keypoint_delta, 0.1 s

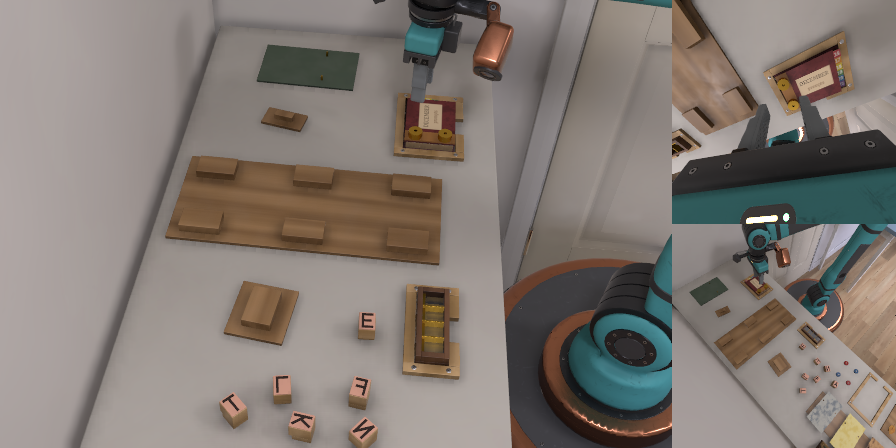R 151 779 1020, 0 100 0, 31 0 95, 40. Camera 906, 2 73 68, 100 -2 0

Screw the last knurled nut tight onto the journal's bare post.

R500468500501500500501500500
